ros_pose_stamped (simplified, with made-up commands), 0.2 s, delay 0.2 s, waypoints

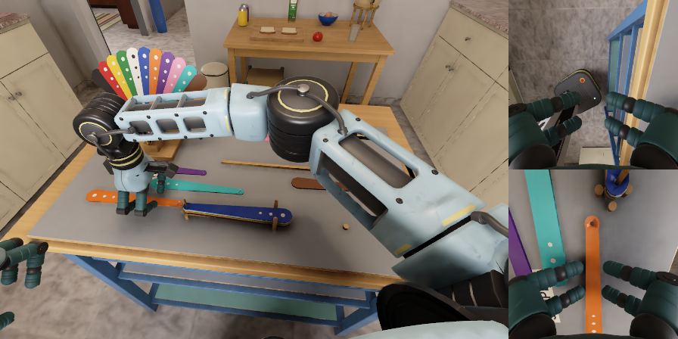R 500 60 17, 0 0 -100, -86 51 0, 21, tips 19 -19 109, 19 19 109, -19 19 109, -19 -19 109. L 340 244 87, 0 0 -100, 85 -53 0, 28, tips 19 22 109, 19 -22 109, -19 -22 109, -19 22 109. Head -24 48. Camera 126 -31 458, 61 -28 -74, -41 -91 0
right_pose: {position: {x: 0.5004, y: 0.0598, z: 0.0168}, orientation: {x: 0.496, y: -0.868, z: 0.001, w: 0.002}}
right_gripper: {position: 0.0212}
right_thumb: {thumb_x: 0.0185, thumb_y: -0.0186, thumb_z: 0.1094}
right_index: {index_x: 0.0186, index_y: 0.0188, index_z: 0.1092}
right_middle: {middle_x: -0.0186, middle_y: 0.0185, middle_z: 0.1089}
right_ring: {ring_x: -0.0186, ring_y: -0.0188, ring_z: 0.1092}
left_pose: {position: {x: 0.3397, y: 0.2443, z: 0.0875}, orientation: {x: 0.873, y: 0.487, z: -0.002, w: 0.000}}
left_gripper: {position: 0.0277}
left_thumb: {thumb_x: 0.0186, thumb_y: 0.0220, thumb_z: 0.1086}
left_index: {index_x: 0.0186, index_y: -0.0220, index_z: 0.1088}
left_middle: {middle_x: -0.0186, middle_y: -0.0222, middle_z: 0.1088}
left_ring: {ring_x: -0.0186, ring_y: 0.0224, ring_z: 0.1087}
head: {pan: -0.420, tilt: 0.830}

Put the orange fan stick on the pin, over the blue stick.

right_pose: {position: {x: 0.4997, y: 0.0598, z: 0.0044}, orientation: {x: 0.499, y: -0.866, z: 0.004, w: 0.003}}
right_gripper: {position: 0.0109}
right_thumb: {thumb_x: 0.0185, thumb_y: -0.0136, thumb_z: 0.1094}
right_index: {index_x: 0.0186, index_y: 0.0138, index_z: 0.1092}
right_middle: {middle_x: -0.0186, middle_y: 0.0135, middle_z: 0.1089}
right_ring: {ring_x: -0.0186, ring_y: -0.0138, ring_z: 0.1092}
left_pose: {position: {x: 0.3396, y: 0.2446, z: 0.0874}, orientation: {x: 0.877, y: 0.480, z: -0.002, w: 0.000}}
left_gripper: {position: 0.0283}
left_thumb: {thumb_x: 0.0186, thumb_y: 0.0224, thumb_z: 0.1085}
left_index: {index_x: 0.0186, index_y: -0.0219, index_z: 0.1087}
left_middle: {middle_x: -0.0186, middle_y: -0.0220, middle_z: 0.1087}
left_ring: {ring_x: -0.0186, ring_y: 0.0221, ring_z: 0.1086}
